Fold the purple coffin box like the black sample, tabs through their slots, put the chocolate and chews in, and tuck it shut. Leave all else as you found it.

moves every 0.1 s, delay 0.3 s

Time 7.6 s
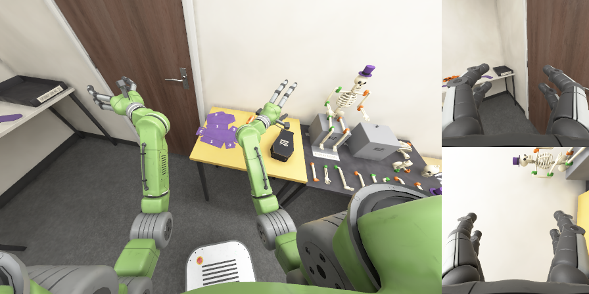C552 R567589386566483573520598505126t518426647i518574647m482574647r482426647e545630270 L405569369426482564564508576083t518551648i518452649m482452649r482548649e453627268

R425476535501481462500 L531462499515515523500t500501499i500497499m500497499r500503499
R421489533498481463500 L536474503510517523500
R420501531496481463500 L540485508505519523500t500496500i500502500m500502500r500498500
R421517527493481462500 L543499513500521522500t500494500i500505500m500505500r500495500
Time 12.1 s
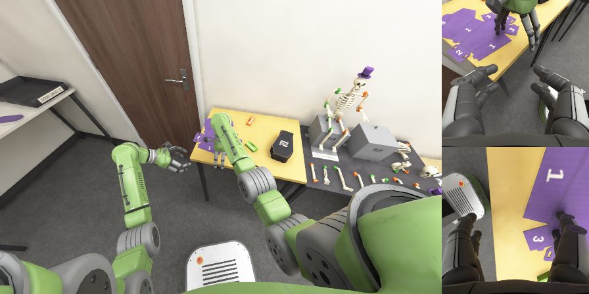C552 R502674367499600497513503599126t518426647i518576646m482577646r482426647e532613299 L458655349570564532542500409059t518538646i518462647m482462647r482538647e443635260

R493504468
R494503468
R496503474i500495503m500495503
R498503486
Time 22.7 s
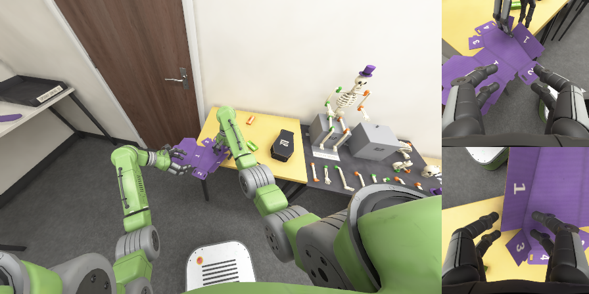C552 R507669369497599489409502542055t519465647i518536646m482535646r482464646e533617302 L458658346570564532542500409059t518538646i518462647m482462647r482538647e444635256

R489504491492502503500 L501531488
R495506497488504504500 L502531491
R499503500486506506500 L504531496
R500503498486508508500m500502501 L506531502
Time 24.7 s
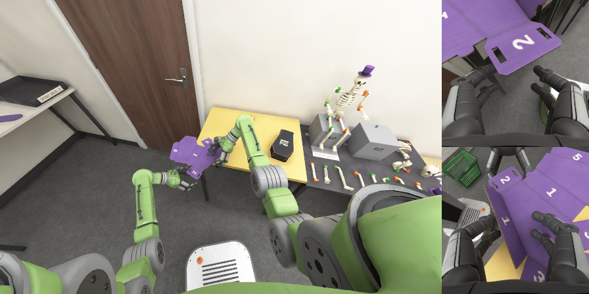C552 R493669361442577473460502592056t518464646i518536646m482537647r482464646e542614302 L462691342570564532542500409059t518538646i518462647m482462647r482538647e447642251

hold
hold
Rt501502500 L499500500
Rt501502501 L499500501
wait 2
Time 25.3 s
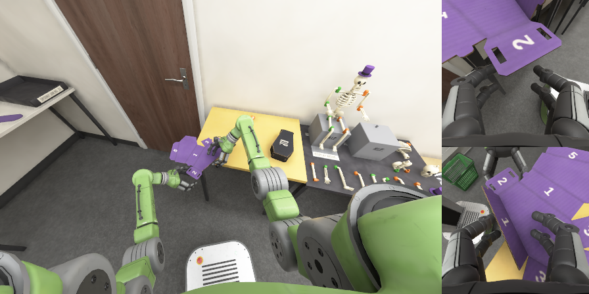C552 R493669361441577475463502593056t518464646i518536646m482536647r482464646e542615301 L462691342570564532542500409059t518538646i518462647m482462647r482538647e447642251

Rt500502500m500503501
R500506497498501500500 L499500500
R499508497498505500500 L494501506500504500500
R497509497498510499500 L489502513500509500500
R497510496498512499500t499502499 L489500517500509500500
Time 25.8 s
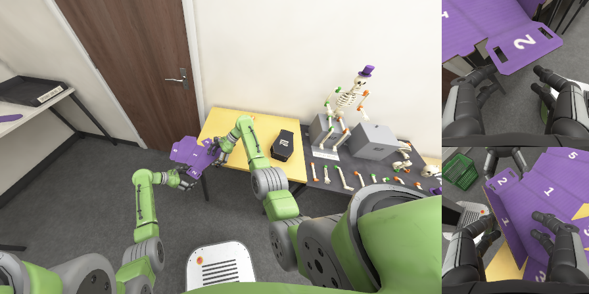C552 R493669361441577475463502593056t519464647i518536646m482536647r482464646e542615301 L462691342570564532542500409059t518538646i518462647m482462647r482538647e446642251

R497509496497513499500 L493498517500508500500
R497509496497513499500m500502501 L499492512
R497509497497512499500 L504485507
R499509496497508499500 L504480503500500501500
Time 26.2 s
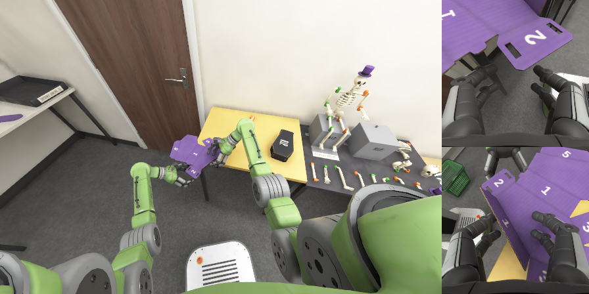C552 R492669361437576484477501597055t518464647i518536646m482537646r482464646e543618296 L458692348573564524532500405059t518538646i518462647m482462647r482538647e442640261

Rt501502500m500501502 L502478502
L501478502
L500477502
Rt501501500m500499501 L501478500
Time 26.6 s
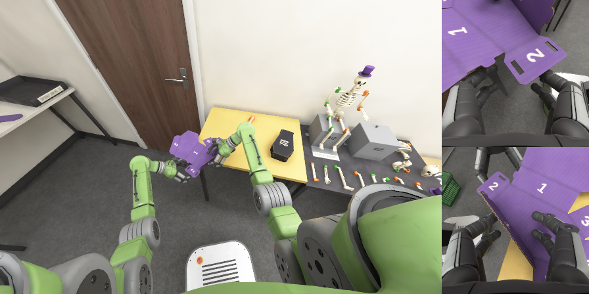C552 R490669361436577493490501600055t518465646i518536646m482538646r482464646e544620290 L458685350573564522529500404059t518538646i518462647m482462647r482538647e441637265

Rm500499501 L502480499
L502481499
Rm500499501 L502480500
Rm500498501 L505486498t500500501
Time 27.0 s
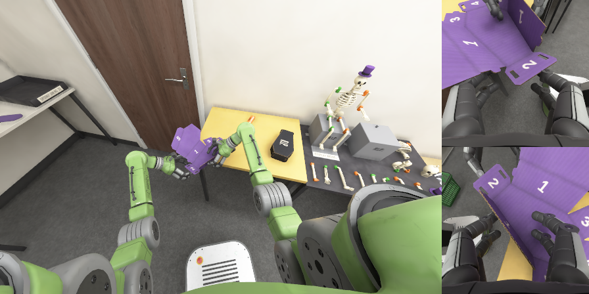C552 R490669361436577493490501600055t519465647i518536646m482537647r482464646e544620290 L459676350573564523529500404060t518538646i518462647m482462647r482538647e441636265

L508493496i500503499
L510497495
L511498495i500504499
Rt500500499 L507498497i500505500
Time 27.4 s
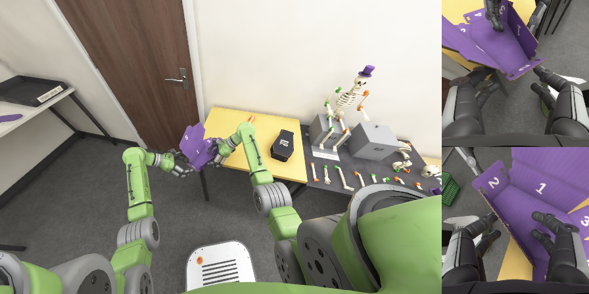C552 R490669361436577493490501600055t519465647i518536646m482537646r482464646e544620290 L460669350573564523529500404062t518538647i518460647m482462647r482538647e442634264

Rm500497501 Li500505500
Rt499501500m500497502 L501500499t500500499
Li500505500
hold
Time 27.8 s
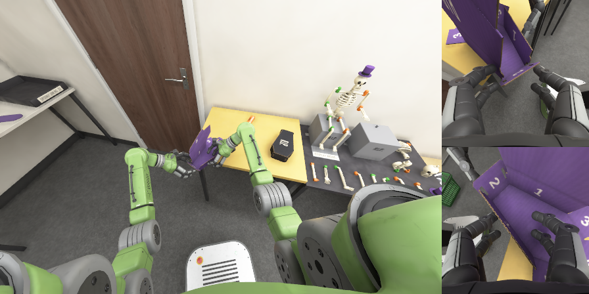C552 R490669361436577493490501600056t519464646i518536646m482537646r482464646e544620290 L463669349573564523529500404062t518538647i518460646m482462647r482538647e443635262

Rm500497501 Li500505500
Li500505500
Li500506500
R500510496497502500500t501502500
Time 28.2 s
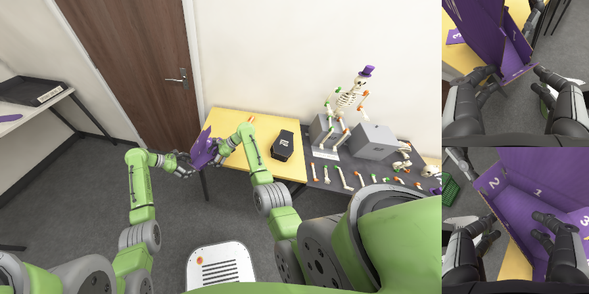C552 R490669362436577493491501600056t518464647i518536646m482537647r482464646e544620290 L463669349573564523529500404061t518538646i518461647m482462647r482538647e443635262

R499511496497506500500 L499500501
R498512496496508500500m500496500 L498500501i500505499
R499512496496505499500
R500512496496502499500t500502500
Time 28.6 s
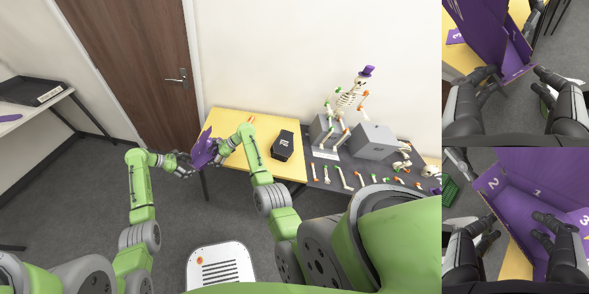C552 R490669362436576495493500600056t518464647i518536646m482536647r482464646e544621289 L463669349573564523529500404060t518538646i518462647m482462647r482538647e443635262

Li500503500
Li500502500
Lt500499501i500501500
Rm500497502 L500500500
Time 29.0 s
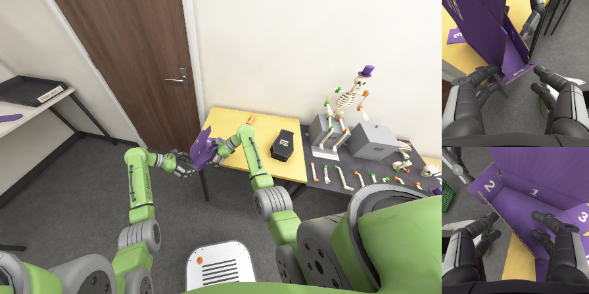C552 R489669362435576499499501600055t519464647i518536646m482536646r482464646e544622287 L462669349573564523529500404058t518538646i518464646m482462647r482538647e443635263

L498500501
R501512495496499499500 Li500501500
Rt500501500 L499500501i500501500
R501513496 Li500500501
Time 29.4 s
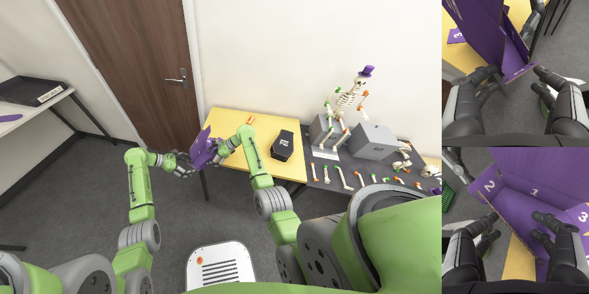C552 R489669362435576499499501600055t518465647i518536646m482536646r482464646e544622287 L462669349573564523529500404058t518538647i518464646m482462647r482538647e443635263

Lt501500499
Rm500496502
hold
L502500502i500500499
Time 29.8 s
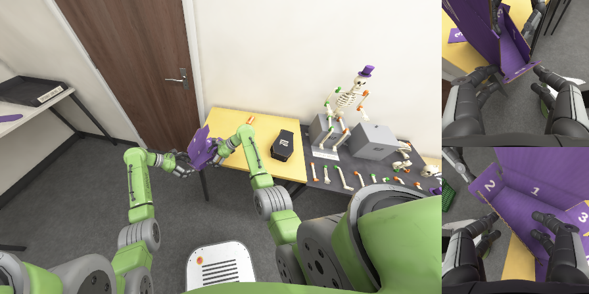C552 R489669362435576498498500600055t518464647i518536646m482536646r482464646e544622288 L461669349573564523529500404059t518538647i518463647m482462647r482538647e442634264

L503500504t499499500
Rm500497501 L504500506
L503500506
L503500505
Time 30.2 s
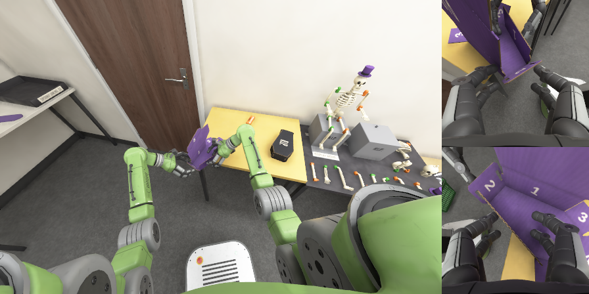C552 R489669362436576499498500600056t518464647i518536646m482535647r482464646e544622288 L462669350573564523529500404059t519538646i518463647m482462647r482538647e442634264

L503500505
L503500505
L503500506i500500501
L503500506
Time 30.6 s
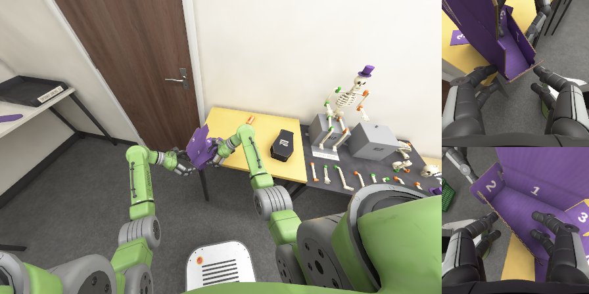C552 R489669362436576498498500600056t518464647i518536646m482535646r482464646e544622288 L463669352573564522529500404060t518538646i518462646m482462647r482538647e442634266

L503500505
L503500505
L502500505i500501500
L502500503
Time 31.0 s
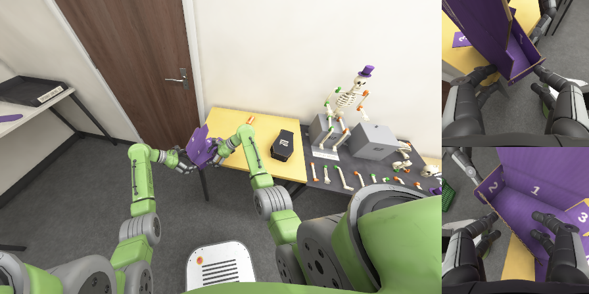C552 R489669362436576498498500600056t518464647i518536646m482535646r482464646e544622288 L464669355573564522529500404061t518538646i518461647m482462647r482538647e442633268

Rt500502499 Lt501498500i500501500
Lt501497500
Rm500498501
R501511495496499500500m500498502 L499500501500501500500t501501500i500497500m500495500r500505500
R503507495496494500500 L492499500500503500500t500502500i500496499
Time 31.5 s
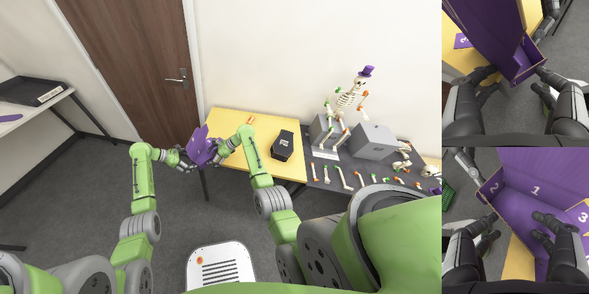C552 R490669362436576498498500600055t518464646i518536646m482536646r482464646e544622288 L464669356573564522529500404062t518540647i518462647m482462647r482538647e442633269

R503504496496490498500t500501500i500498500m500497501r500502500 L486497499500505500500t500502500i500496500m500496500r500504500
R502503497498487496500t500506500i500490499m500488498r500510499 L483497498500506500500
R500502497501484494500t500509499i500485498m500484497r500515498 L482495498500506500500i500499500
R500501497502484492500t500514498i500480496m500478495r500520496 L479488497
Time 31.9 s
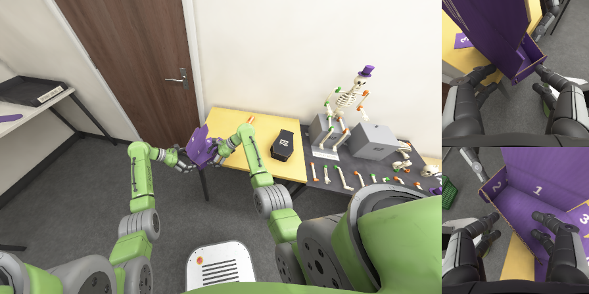C552 R490669362436577494493501600054t518466646i518536646m482537647r482464646e544621288 L462669356574564520526500403066t519541647i518459647m482458647r482542647e441632270

R500499497503484492500t500498501i500503501m500502501r500497501 L476481496
R500497498504484493500 L475479496
R500496499504484493500t500494502i500510503m500510503r500490503 L473481494500502501500t500497500i500503500m500503500r500497500
R500496499504484493500 L469488488501508502500t500496500i500506500m500506500r500494500
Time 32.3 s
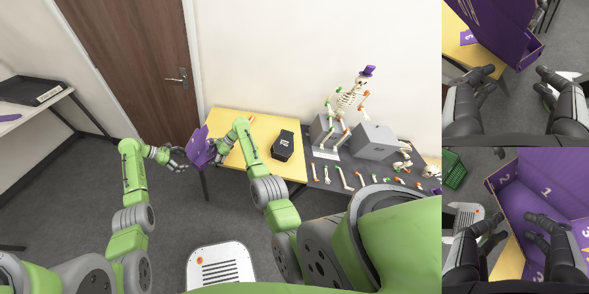C552 R491669360446583483471501596027t518477645i518519644m482520644r482481644e542617294 L454665354575564515519500402068t519542647i518458647m482458647r482542647e437628273

R500497499504484492500t500501500i500499500m500499500r500501500 L466496486502514503500t500499500i500501500m500501500r500499500
R499498499504484492500t500505498i500492498m500492498r500508498 L468506493503517504500t499500500i500501500m500501500r500499500
R499497499504486493500t500504500i500496500m500496500r500504500 L473514501504517506500
R500498499503491495500t500503499i500496499m500496499r500504499 L480520509505516507500
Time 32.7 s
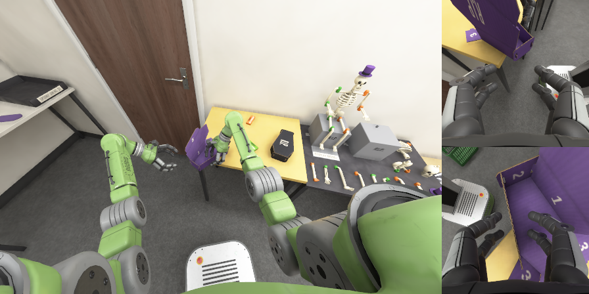C552 R491668360460589477449499586043t518470647i518530647m482530647r482470647e537613299 L440659350575565510512502401062t519539647i518461647m482461647r482539647e431623275

R501499499502496497500t500499501i500501501m500501501r500499501 L487521514506514508500
R501499498502499498500t500503500i500498500m500497500r500503500 L494520516506513510500t501500500
R501499498502500498500i500496499m500495499r500505499 L500516516506513512500
Rt500500501i500500501m500500501r500500501 L506511516506513513500
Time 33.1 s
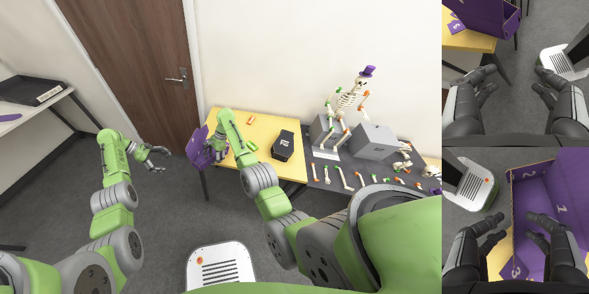C552 R491668359473593476435500576034t518474646i518524646m482525646r482475646e534611301 L430666352571571496487508401063t518539647i518461647m482461647r482539647e424616285

R501500498501500499500t500504500i500496500m500496500r500504500 L509506514506512513500
R501500498502500498500t500505500i500497501m500497501 L513500510506511513500
R500500499502500498500t500506500i500495500m500495500r500505500 L517495506505510513500
R500499499t500505500i500495500m500495500r500505500 L520488502505510514500
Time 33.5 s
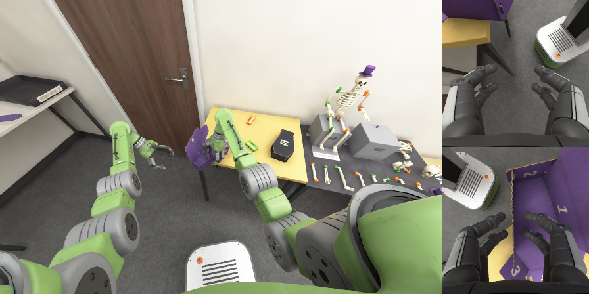C552 R491668359475594478434500575032t518476647i518523646m482523646r482477646e533611300 L429672359557582489466512407063t519539647i518461647m482461647r482539647e425613294

R500499498501500498500t500505500i500495500m500495500r500504500 L523480498505510514500
R501499498502500498500t500505500i500495500m500495500r500505500 L526473494504510514500
R501499499502500498500t500505500i500495500m500495500r500505500 L528468490504510513500
R501499499502500498500t500505500i500495500m500495500r500505500 L528464486503509512500
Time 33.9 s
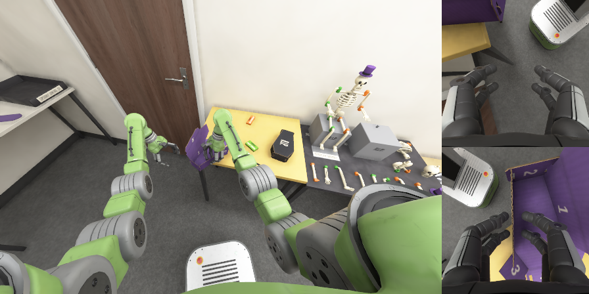C552 R491668359477595480434500575019t518483647i518518647m482517647r482483647e532611299 L435670361537592489449510415063t519539647i518461647m482461647r482539647e434616295

Rt500505500i500495500m500495500r500505500 L524466486502507510500
Rt500505500i500495500m500495500r500505500 L514480491
Rt500505500i500495500m500495500r500505500e500501502 L504494496499501501500e503487499
R499500499t500505500i500495500m500495500r500505500 L500500499
